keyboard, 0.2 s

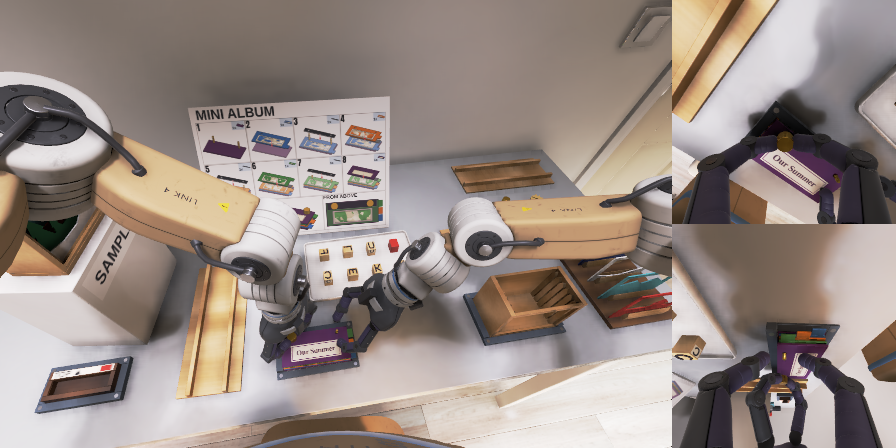R 9 567 214, -57 81 -10, 15 -1 -99, 32, tips 0 -24 146, 0 24 146. L -82 582 198, 0 100 0, 62 0 78, 11, tips 0 16 130, 0 -12 130. Base. Camera 604, 0 77 63, 100 0 0

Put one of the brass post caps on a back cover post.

R> f1 z6 L> a1 w1 e23 x11
